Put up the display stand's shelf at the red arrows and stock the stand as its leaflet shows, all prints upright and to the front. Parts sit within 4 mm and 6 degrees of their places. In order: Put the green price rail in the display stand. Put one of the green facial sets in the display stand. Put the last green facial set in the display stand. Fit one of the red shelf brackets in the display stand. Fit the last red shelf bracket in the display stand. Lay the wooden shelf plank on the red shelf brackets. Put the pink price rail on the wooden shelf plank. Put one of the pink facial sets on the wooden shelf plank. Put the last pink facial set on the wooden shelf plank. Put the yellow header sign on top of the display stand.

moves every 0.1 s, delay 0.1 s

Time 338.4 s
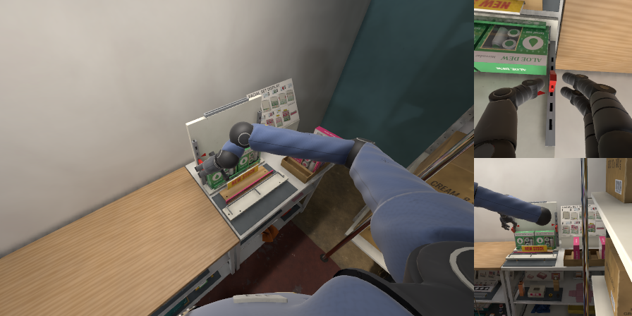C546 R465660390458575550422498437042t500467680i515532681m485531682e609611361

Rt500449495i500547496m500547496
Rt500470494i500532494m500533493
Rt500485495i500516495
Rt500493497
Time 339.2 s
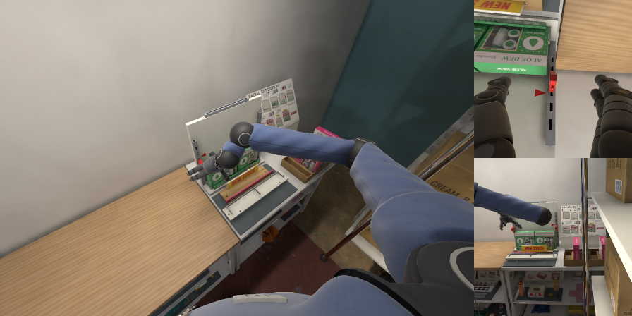C546 R465660390458575550422498437151t500412677i515586679m485585679e609611361

R519495487499500498500t500510499i500490499m500490499
R526496485498501496500t500507500i500489500m500490500e518480502
R528497485498501495500t500506500i500489500m500489500e515462508
R529501488498502493500t500506500i500488500m500489500e512453513
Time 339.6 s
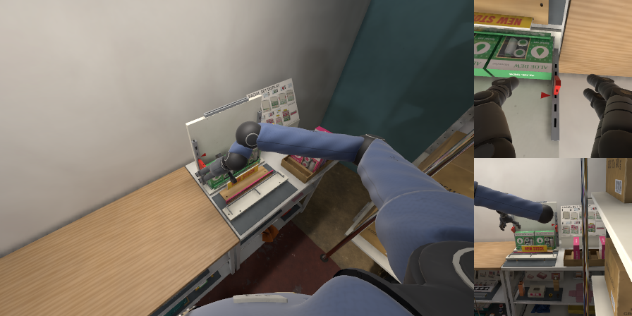C546 R475659385460577549421499438124t500425677i515571678m485571678e614607361

R530503491499502492500t500507500i500489500m500489500e508451513
R531505493501502491500t500507500i500489500m500489500e507454511
R532507495503503492500t500508500i500488500m500489500e507460507
R531509497504503494500t500508500i500488500m500489500e511465502
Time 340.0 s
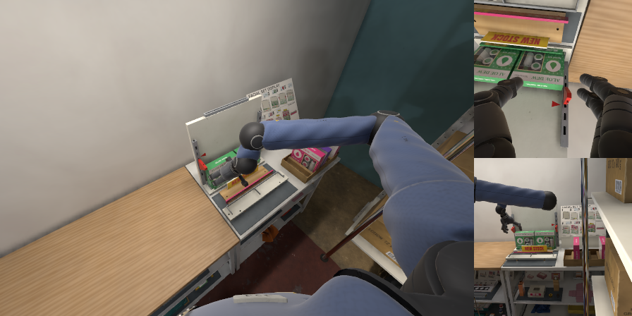C546 R488661382470580552420508441102t500433677i515558678m485558678e618587366

R531511499503502495500t500509500i500488497m500488497e517476495
R530511501502502495500t500509500i500488491m500488492
R529512503501502496500t500509500i500488485m500488486
R528514504500501496500t500509500i500489485m500488485
